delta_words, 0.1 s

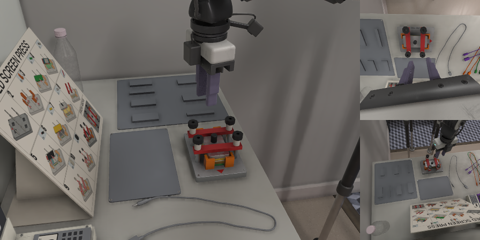R 53 336 575, 0 100 0, 39 0 -92, 32. Base. Camera 1268, 0 57 82, 100 0 0

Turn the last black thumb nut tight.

R right 5 up 15 away 5 open 40 B500500500
